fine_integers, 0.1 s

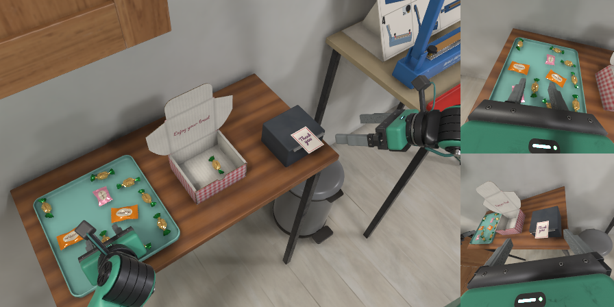R 508 -279 980, 78 34 -53, 22 -93 -28, 110. L 634 287 882, 78 2 -62, 3 -100 0, 49. Base. Camera 206 261 1651, 48 -33 -81, -56 -83 0
50838,-27928,97967,-24718,-974,-12757,11000,63436,28681,88151,-28176,-399,-13589,4853,0,0,0

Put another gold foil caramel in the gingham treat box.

50821,-27920,97978,-24710,-968,-12758,11000,63528,28671,88058,-28176,-407,-13579,3453,4,-15,-1
